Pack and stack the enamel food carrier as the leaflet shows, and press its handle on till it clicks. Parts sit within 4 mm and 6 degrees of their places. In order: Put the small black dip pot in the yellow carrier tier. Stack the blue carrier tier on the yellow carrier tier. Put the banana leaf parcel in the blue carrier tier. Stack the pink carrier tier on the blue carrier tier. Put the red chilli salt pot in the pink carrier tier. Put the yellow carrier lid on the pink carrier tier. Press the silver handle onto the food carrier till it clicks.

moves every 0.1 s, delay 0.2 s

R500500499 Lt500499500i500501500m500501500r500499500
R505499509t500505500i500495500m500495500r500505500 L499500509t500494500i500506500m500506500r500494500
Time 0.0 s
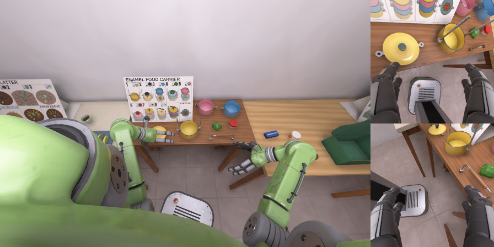C557 R561662307437576519538509592126t518426647i518574647m482574647r482426647e552618236 L465662337542585530590464477126t518574647i518426647m482426647r482574647e459635248

R512499523 L496499525t500488500i500512500m500512500r500488500
R518499535501504501500t500502500i500499500m500499500r500501500 L487500537499502503500t500489500i500511500m500511500r500488500
R520499540502510501500t500509502i500486503m500486503r500514503 L475501541496505507500t500491500i500511500m500511500r500489500
R518498541503515502500t500501500i500499500m500499500r500501500 L462502533494508511500t500494500i500511500m500511500r500489500
R514495540504518502500t500506501i500490502m500490502r500510502 L451502520494509514500t500495500i500511500m500511500r500489500
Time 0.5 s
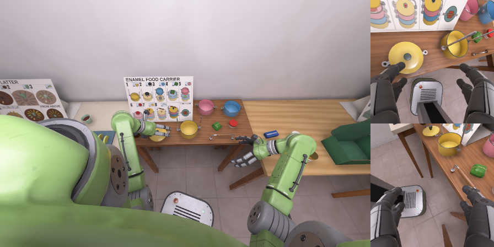C556 R566662318437575521541509591123t518431647i518570647m482570647r482430647e557618243 L461662348541587528591466476107t518562647i518438647m482438647r482561647e456636258

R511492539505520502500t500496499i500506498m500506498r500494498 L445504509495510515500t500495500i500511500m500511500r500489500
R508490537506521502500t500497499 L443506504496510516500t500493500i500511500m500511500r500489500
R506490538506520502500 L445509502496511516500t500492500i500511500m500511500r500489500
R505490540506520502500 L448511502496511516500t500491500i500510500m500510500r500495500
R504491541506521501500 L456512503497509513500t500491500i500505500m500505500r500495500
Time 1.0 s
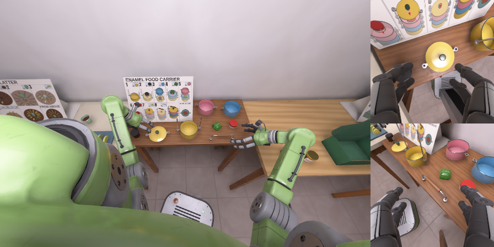C557 R573659339444570545568506573119t518432647i518567647m482567647r482433647e562621249 L435665356522597514591485462081t518552647i518455647m482455647r482545647e448632279

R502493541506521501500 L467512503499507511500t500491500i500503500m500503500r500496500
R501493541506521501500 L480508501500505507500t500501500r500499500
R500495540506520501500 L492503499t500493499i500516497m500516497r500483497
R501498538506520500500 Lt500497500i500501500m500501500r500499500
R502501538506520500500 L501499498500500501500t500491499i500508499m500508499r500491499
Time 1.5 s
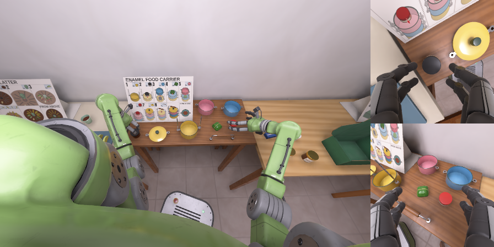C557 R576655361463564567589503546121t518432647i518568647m482568647r482432647e561623251 L417671358506599509587499451063t518542647i518463647m482463647r482538647e444633285

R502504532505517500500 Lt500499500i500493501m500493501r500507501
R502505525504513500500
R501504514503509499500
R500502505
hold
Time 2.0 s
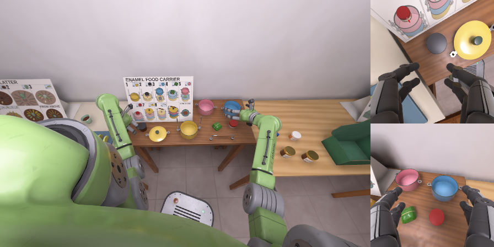C557 R577656378483558579598501520121t518432647i518568647m482568647r482432647e559624257 L417671358505599509587500450056t518536646i518465647m482465647r482536647e444633286

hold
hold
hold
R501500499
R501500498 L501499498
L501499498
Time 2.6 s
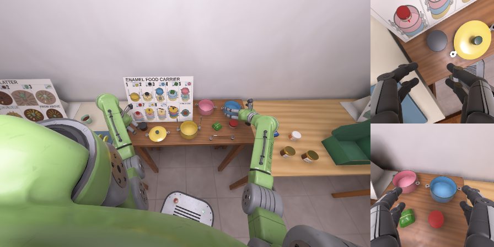C557 R577657379486558580598500518121t518432647i518568647m482568647r482432647e558624257 L417671358505599509587500450057t518537647i518463647m482463647r482537647e444633286

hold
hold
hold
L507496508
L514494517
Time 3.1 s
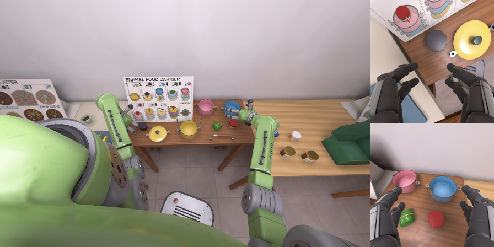C557 R577657379486558581598500518121t518432647i518568647m482568647r482432647e558624257 L418671358505599509587500450057t518537647i518463647m482463647r482537647e444633286

L519496523
L520501525
L518503522501500500500
L513502515
L507501507
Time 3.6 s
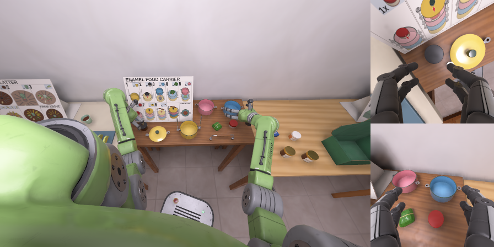C557 R577657379486558580598500518121t518432647i518568647m482568647r482432647e558624257 L424670367505599509587500450057t518537647i518463647m482463647r482537647e445631291

hold
hold
hold
hold
hold
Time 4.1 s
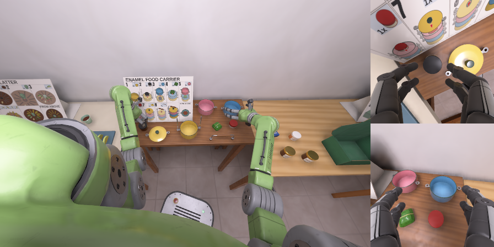C557 R577657379486558581598500518121t518432647i518568647m482568647r482432647e558624256 L428671371505599509587500450057t518537647i518463647m482463647r482537647e445631294

L502509501497499502500
L503519503494499503500
L503524503493500504500
L502523502495500503500
L501520500
